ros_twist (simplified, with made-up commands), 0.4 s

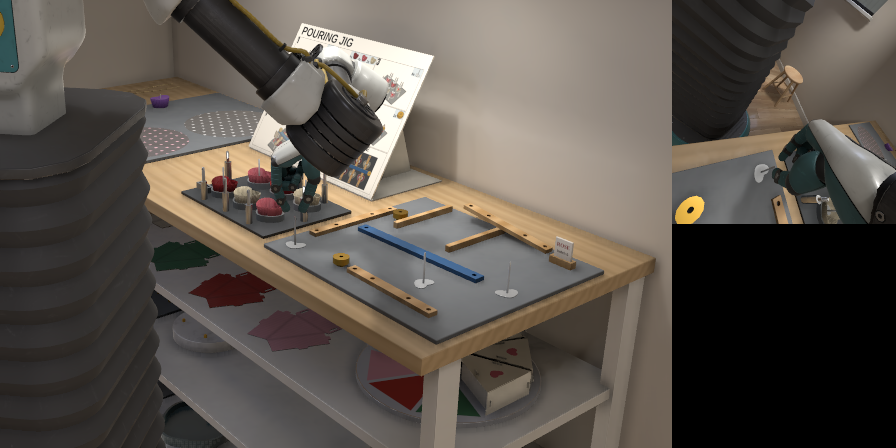R 310 -329 882, 0 1 -100, -5 100 0, 4, tips 15 33 125, 15 61 126, 7 44 74, -9 40 66, -21 39 60. Base. Camera -1126 -577 1447, 92 11 -38, 13 -99 1

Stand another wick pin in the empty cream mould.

twist: {linear: {x: -0.002, y: -0.002, z: -0.006}, angular: {x: 0.00, y: 0.00, z: 0.01}}
gripper: {position: 0.005}
thumb: {thumb_x: 0.000, thumb_y: 0.000, thumb_z: 0.000}
index: {index_x: 0.000, index_y: 0.000, index_z: 0.000}
middle: {middle_x: 0.000, middle_y: 0.000, middle_z: 0.000}
ring: {ring_x: 0.000, ring_y: 0.000, ring_z: 0.000}
little: {little_x: 0.000, little_y: 0.000, little_z: 0.000}
cmd_vel: {linear: {x: 0.000, y: 0.000}, angular: {z: 0.000}}
